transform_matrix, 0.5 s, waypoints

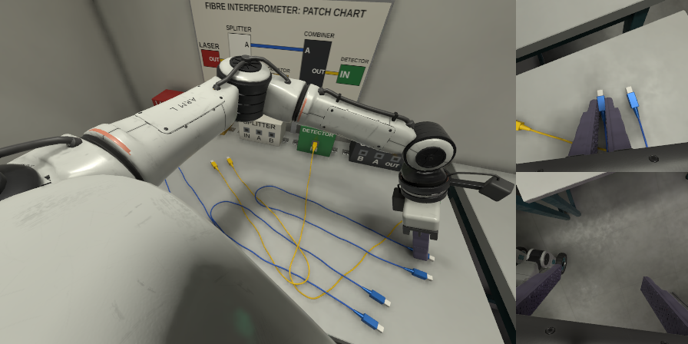R 283 -543 233, 0 0 -100, 0 -100 0, 128. L 515 -49 18, 9 -41 -91, -98 -21 0, 11. Base. Head 45 45. Camera 127 58 453, 50 50 -71, 71 -71 0
right matrix: 1.000 0.000 0.000 0.283 0.000 -1.000 0.000 -0.543 0.000 0.000 -1.000 0.233; gripper: 0.128
left matrix: 0.195 -0.977 0.087 0.515 -0.886 -0.213 -0.412 -0.049 0.421 0.003 -0.907 0.018; gripper: 0.011
base: 0.000 0.000 0.000
head: 0.787 0.787

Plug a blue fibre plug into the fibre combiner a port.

left matrix: 0.396 -0.900 0.183 0.533 -0.815 -0.436 -0.381 -0.029 0.423 0.002 -0.906 0.060; gripper: 0.000
